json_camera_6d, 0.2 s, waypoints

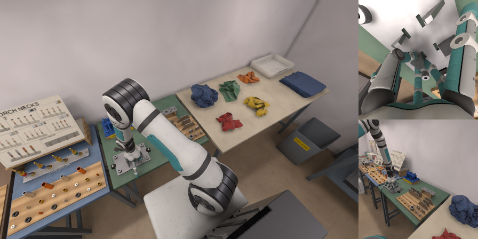R -277 258 950, 2 61 79, 88 -39 28, 17, tips 0 -17 146, 106 -34 135, 9 13 147, -10 13 147, -106 -34 135. Base. Camera 1733, 0 -62 -79
{"arm": {"position": [-0.277, 0.258, 0.950], "rotation": [-0.477, -0.693, 0.541, 0.879, -0.389, 0.277], "gripper": 0.017, "thumb": [0.000, -0.017, 0.146], "index": [0.106, -0.034, 0.135], "middle": [0.009, 0.013, 0.147], "ring": [-0.010, 0.013, 0.147], "little": [-0.106, -0.034, 0.135]}, "base": [0.000, 0.000, 0.000]}

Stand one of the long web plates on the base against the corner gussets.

{"arm": {"position": [-0.276, 0.254, 0.945], "rotation": [-0.477, -0.693, 0.541, 0.879, -0.389, 0.277], "gripper": 0.018, "thumb": [0.000, -0.017, 0.146], "index": [0.111, -0.036, 0.131], "middle": [0.009, 0.013, 0.147], "ring": [-0.010, 0.014, 0.147], "little": [-0.112, -0.037, 0.130]}, "base": [0.000, 0.000, 0.000]}
